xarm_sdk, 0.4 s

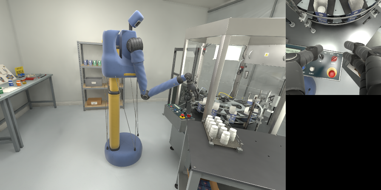R 720 -416 165, 49 6 -87, 13 -99 1, 50, tips 0 -37 177, 15 35 178, -15 35 178. Base. Camera -188 -1588 614, 25 91 -32, 97 -24 6
arm.set_servo_cartesian([720.0, -416.1, 165.3, 179.4, -29.3, 7.8])
arm.set_gripper_position(280)
arm.move_thumb(0.0, -37.2, 176.9)
arm.move_index(15.2, 35.3, 178.3)
arm.move_middle(-15.2, 35.5, 178.4)
base.move(0.0, 0.0, 0.0)

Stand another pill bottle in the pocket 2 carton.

arm.set_servo_cartesian([666.6, -499.7, 170.8, 179.2, -31.8, -9.9])
arm.set_gripper_position(281)
arm.move_thumb(0.0, -37.3, 176.9)
arm.move_index(15.2, 36.2, 178.2)
arm.move_middle(-15.2, 36.3, 178.4)
base.move(0.2, 0.0, 0.0)
